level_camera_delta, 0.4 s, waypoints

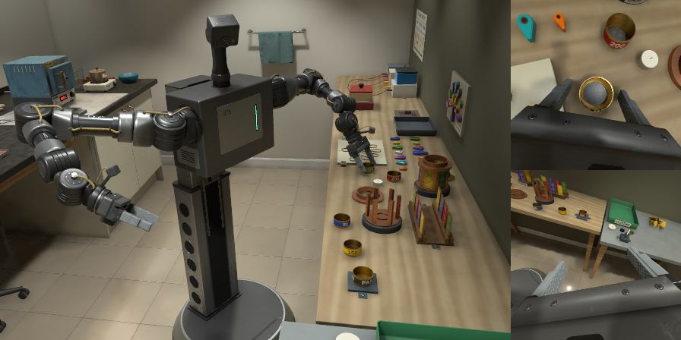R -292 568 947, 88 46 -11, 9 -39 -92, 110. L 444 797 1718, 42 85 -33, -62 0 -78, 85. Base. Camera 1673, -2 42 91, 100 5 0

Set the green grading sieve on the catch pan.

R500500500 L500500500500500500461 B500500500
